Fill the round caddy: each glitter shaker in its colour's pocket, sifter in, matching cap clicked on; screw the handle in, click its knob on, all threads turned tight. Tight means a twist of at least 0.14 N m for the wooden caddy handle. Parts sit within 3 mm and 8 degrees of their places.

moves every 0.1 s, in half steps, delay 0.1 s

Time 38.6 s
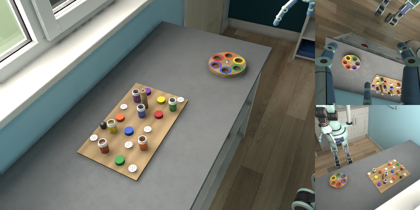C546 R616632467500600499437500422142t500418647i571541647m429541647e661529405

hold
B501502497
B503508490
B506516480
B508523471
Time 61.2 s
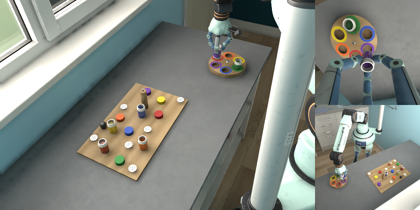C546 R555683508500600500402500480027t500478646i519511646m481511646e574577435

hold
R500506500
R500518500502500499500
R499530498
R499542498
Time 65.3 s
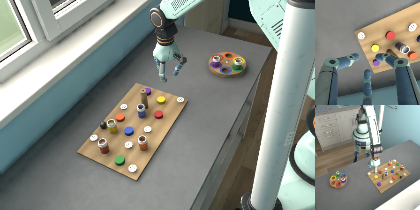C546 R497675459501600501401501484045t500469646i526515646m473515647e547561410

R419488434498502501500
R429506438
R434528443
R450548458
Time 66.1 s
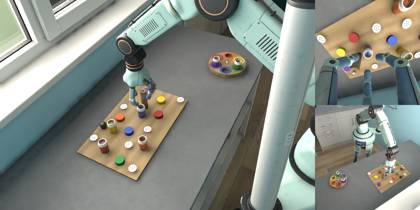C546 R472685439500600500401500486045t500469646i526515646m473515647e531570403

R500512500
hold
hold
hold
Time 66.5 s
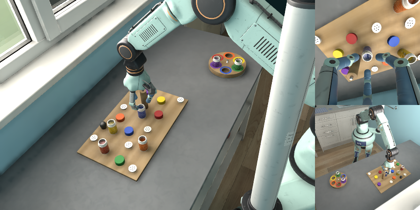C546 R472689438500600500401500486045t500469646i526515646m473515647e530572403

R502512499
R502528499
R501538502
R501540502
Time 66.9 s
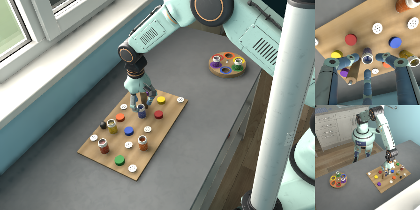C546 R472693438500600500401500486045t500469646i526515646m473515647e530573404

R500534500
R500522500
R500510500
hold
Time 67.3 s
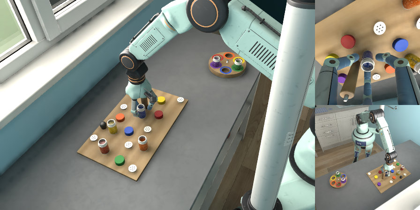C546 R472699439500600500401500486045t500469646i526515646m473515647e528578405

hold
Rt500504500i496498500m504497500
hold
Rt500504500i496498500m504497500
Rt500504500i496497500m505498500
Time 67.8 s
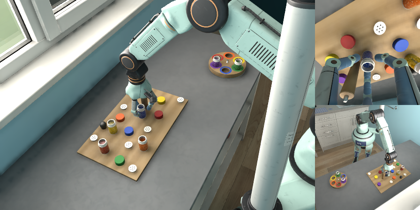C546 R472699439500600500401500486039t500472646i523514646m476513647e528578405

Rt500504500i496497500m505498500
Rt500504500i496497500m505498500
Rt500504500i496498500m505497500
Rt500501500i499500499m502499499
Rt500504498i494497497m507496497
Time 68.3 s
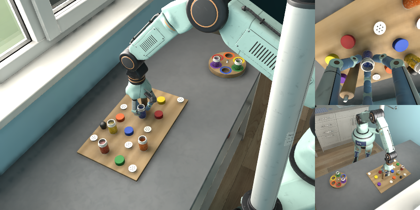C546 R472699439500600500401500486030t500477647i520511647m480511648e528578405

Rt500508497i488494495m512493494
R500498500t500511495i485492493m514492492
R500484500t500510496m514492493
R500464500500502500500i487493494
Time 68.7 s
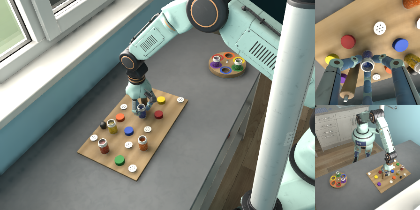C546 R472698439500600500401500486028t500478646i519511646m482510646e528578405

R500438500500508500500
R502416499499512498500
R502400499499516498500
R500394500500518500500
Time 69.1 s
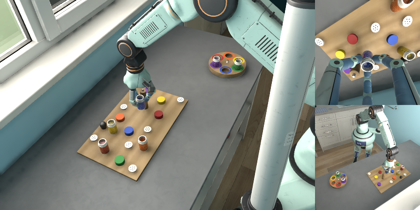C546 R472683438500600500400500493028t500478646i519511646m482510646e531570403

R504396502500518500500
R511396507500516500500
R526418517499516498500
R542442529499516498500
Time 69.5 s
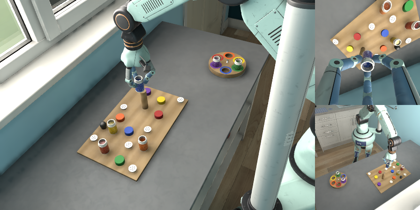C546 R474661440500600501400500506028t500478646i519511646m482510646e538558398

R562470542500516500500
R582488552500516500500
R590498558499516498500
R587500558499518498500
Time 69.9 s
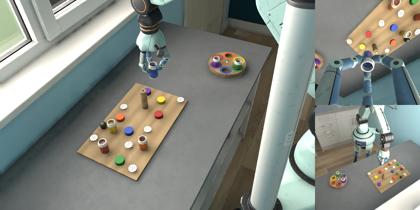C546 R489655449500600500402500518028t500478646i519511646m482510646e547552400

R587502558500518500500
R589502557502516499500
R590500558502518499500
R589500557499518498500
